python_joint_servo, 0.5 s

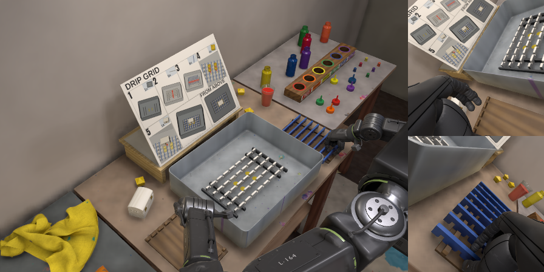R joints -29 43 3 117 27 -48 19, 366 -339 24, 0 0 -100, 100 5 0, 6, tips 13 26 104, 13 52 105, 5 37 63, -8 34 56, -18 33 50. L joints 98 79 -124 119 64 -31 22, 449 293 162, 0 0 -100, -87 49 0, 44, tips 12 -11 104, 20 -67 105, 5 -68 105, -8 -34 55, -18 -33 50. Torso joints 804. Base. Camera 14 691 1060, 50 -51 -70, -71 -70 0
right.servo_j([-0.500, 0.753, 0.045, 2.050, 0.474, -0.843, 0.331])
right.gripper.move(0.006)
right.move_thumb(0.013, 0.026, 0.104)
right.move_index(0.013, 0.052, 0.105)
right.move_middle(0.005, 0.037, 0.063)
right.move_ring(-0.008, 0.034, 0.056)
right.move_little(-0.018, 0.033, 0.050)
left.servo_j([1.711, 1.381, -2.159, 2.077, 1.113, -0.545, 0.387])
left.gripper.move(0.044)
left.move_thumb(0.012, -0.011, 0.104)
left.move_index(0.020, -0.067, 0.105)
left.move_middle(0.005, -0.068, 0.105)
left.move_ring(-0.008, -0.034, 0.055)
left.move_little(-0.018, -0.033, 0.050)
torso.move(0.804)
base.move(0.000, 0.000, 0.000)

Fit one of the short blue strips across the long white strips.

right.gripper.move(0.000)
right.move_thumb(0.013, 0.034, 0.104)
right.move_index(0.014, 0.044, 0.105)
right.move_middle(0.005, 0.037, 0.062)
right.move_ring(-0.009, 0.034, 0.055)
left.move_thumb(0.012, -0.011, 0.105)
